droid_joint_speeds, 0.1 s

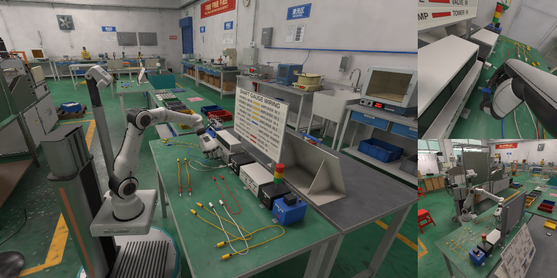R joints -46 18 94 -70 91 110, 576 297 848, 30 9 -95, 33 -94 1, 1, tips 25 50 154, 26 81 156, 9 64 89, -15 61 79, -31 59 72. Torso joints 295. Base. Camera 469 -904 1554, 4 91 -42, 100 -4 0

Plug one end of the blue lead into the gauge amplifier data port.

[0.00, 0.01, -0.01, 0.00, 0.00, 0.00, 1.00, 0.000, 0.000, 0.000, 0.000, 0.000, 0.000, 0.000, 0.000, 0.000, 0.000, 0.000, 0.000, 0.000, 0.000, 0.000, 0.000, 0.000, 0.000, 0.00]
